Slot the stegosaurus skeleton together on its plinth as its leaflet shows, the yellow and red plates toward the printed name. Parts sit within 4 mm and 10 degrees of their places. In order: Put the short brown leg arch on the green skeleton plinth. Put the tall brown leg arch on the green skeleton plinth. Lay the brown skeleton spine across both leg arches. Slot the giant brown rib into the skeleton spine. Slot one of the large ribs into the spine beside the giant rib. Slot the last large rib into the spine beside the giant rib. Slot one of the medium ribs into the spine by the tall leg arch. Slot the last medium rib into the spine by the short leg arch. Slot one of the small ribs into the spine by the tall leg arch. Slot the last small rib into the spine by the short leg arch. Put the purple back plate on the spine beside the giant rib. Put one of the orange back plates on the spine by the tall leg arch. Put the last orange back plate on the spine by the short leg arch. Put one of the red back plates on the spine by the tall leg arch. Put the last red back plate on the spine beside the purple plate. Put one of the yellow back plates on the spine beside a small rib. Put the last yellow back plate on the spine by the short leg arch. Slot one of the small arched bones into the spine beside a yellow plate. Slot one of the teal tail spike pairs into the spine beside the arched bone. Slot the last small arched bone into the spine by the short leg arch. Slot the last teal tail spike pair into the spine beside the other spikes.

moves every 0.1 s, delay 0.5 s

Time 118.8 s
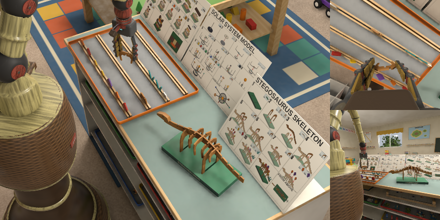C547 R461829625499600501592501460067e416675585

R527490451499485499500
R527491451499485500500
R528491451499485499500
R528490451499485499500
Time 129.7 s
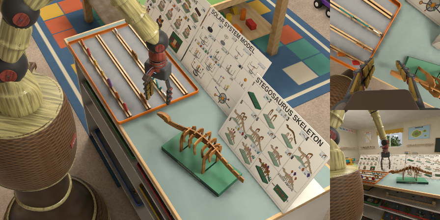C547 R491830569501600500585499447071e432675553

R484507523500519501500
R484508521500518501500
R487511518501515500500
R490513513501511500500
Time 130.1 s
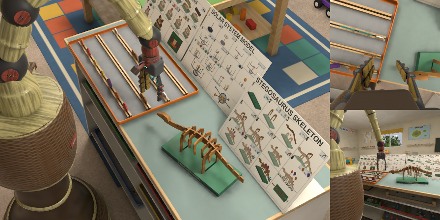C547 R484833579501600500567499425071e431676560

R494515507501506500500
R497514503
R498511500501501500500
R498505499
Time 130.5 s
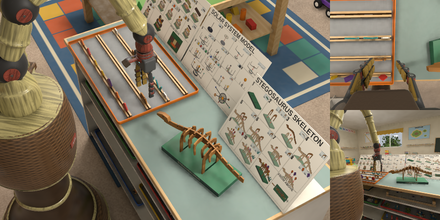C547 R477839589500600500544500410071e430678566

R498501499
hold
R499499499
hold
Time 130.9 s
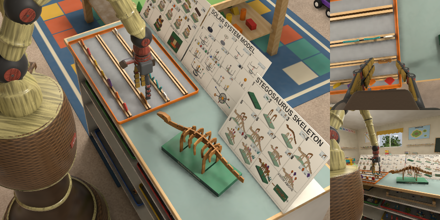C547 R476844591500600500540500408071e433682569

hold
hold
hold
hold
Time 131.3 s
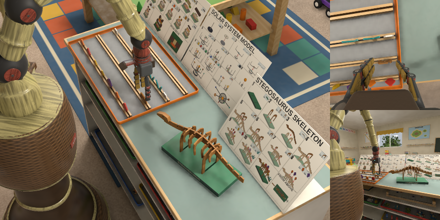C547 R476845591500600500540501408071e434683569

hold
R500501500
R501505500
R500511500
R499514500500500499500
R499514500
R499511499
R499508499
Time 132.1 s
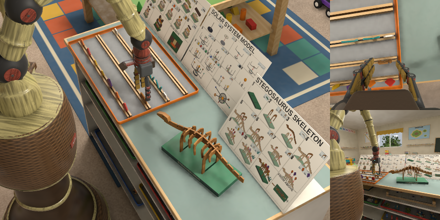C547 R476846591500600500540501408071e435684570

R498505499500500500500
R498502499
hold
hold
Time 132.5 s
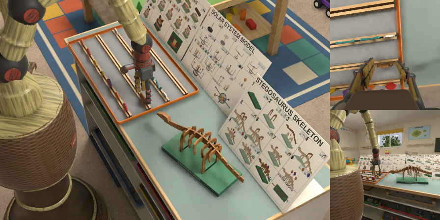C547 R477852591500600500540500408071e438688572

R499498499500500500474
hold
hold
hold
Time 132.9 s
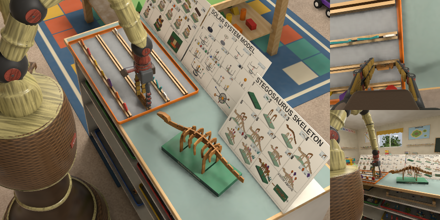C547 R476854591500600500540500408071e439690572

hold
hold
hold
hold
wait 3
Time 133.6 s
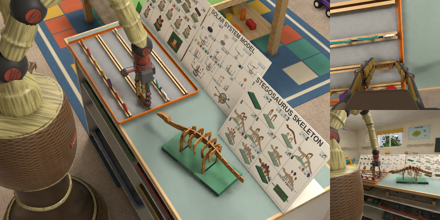C547 R476854591500600500540500408061e439690572

hold
R500491499
R500481499
R502471496500501500500
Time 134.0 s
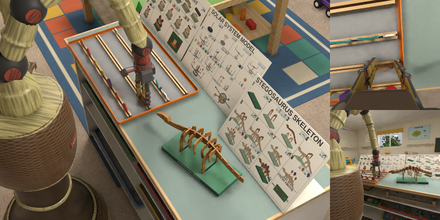C547 R476854591500600500540500408055e439690572

R505465492500503500500
R513465481500507500500
R520468471500511500500
R525472464500514501500
R527473462499514500500
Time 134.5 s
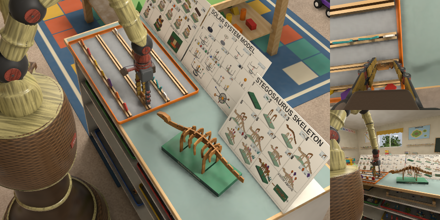C547 R477850591500600500540500408055e435685570

R527472462499514500500
R527472462499515500500
R527473461499515500500
R527475461499515500500
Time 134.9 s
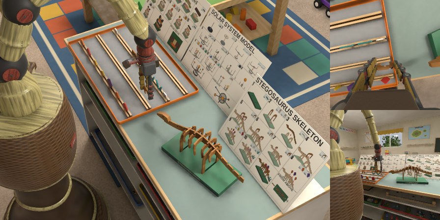C547 R483836582500600501528501404055e432678560

R528479460499515499500
R530482458499516499500
R530486457499516500500
R530486457499516500500
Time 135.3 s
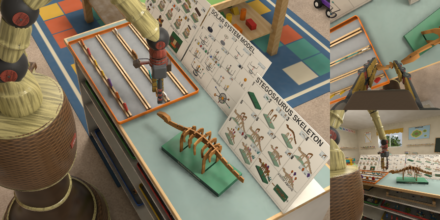C547 R497824564500600501505501400055e432674550

R529488457499516500500
R530487457499516499500
R530487457499516499500
R529488457499516500500
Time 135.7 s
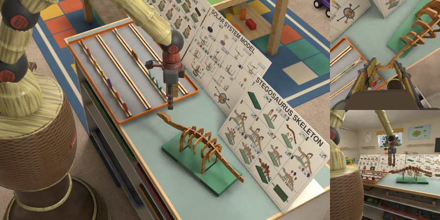C547 R508817549500600501484501401055e435674541

R530491456500516500500
R530495456500516499500
R530499456499516499500
R529502457499516499500
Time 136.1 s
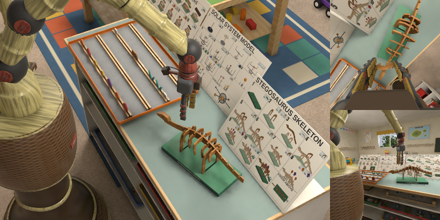C547 R523812529500600500459500409055e440678533

R529509459499516499500
R526516462499515499500
R518525471499511499500
R512527481500507499500
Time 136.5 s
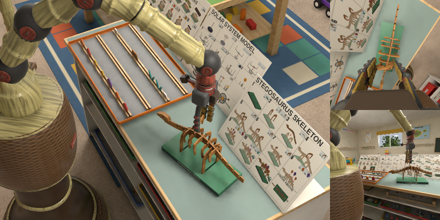C547 R536809510499600501439500421055e448686524

R504523492
R501516498
R499510500499500499500
R498506500
